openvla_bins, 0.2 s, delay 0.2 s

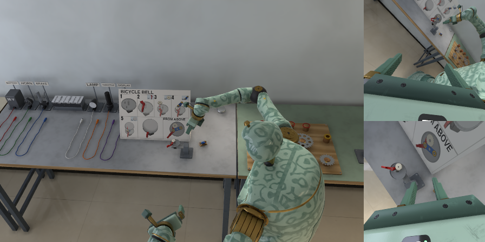R 45 46 1874, -29 60 75, 45 -61 66, 40. L -53 359 1276, 5 -11 99, 85 -52 -10, 110. Base. Camera 1433, -5 -74 -67

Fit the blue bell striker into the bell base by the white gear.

149 138 141 126 86 101 93 128 128 128 128 128 128 255 128 128 128
